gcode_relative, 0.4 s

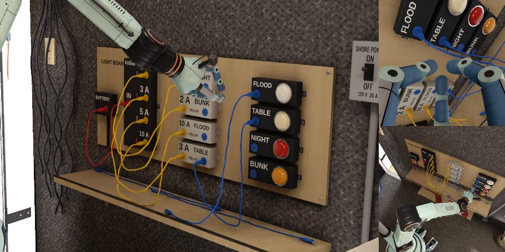R 582 -147 385, 88 8 -47, -47 -4 -88, 14, tips 0 -15 146, 13 8 146, -13 7 146. Base. Camera -320 -1475 583, 52 84 -18, 85 -52 2

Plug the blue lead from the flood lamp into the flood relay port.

G91 G1 X-65.9 Y22.7 Z-55.1 A0.0 B1.2 C4.1 S14.7
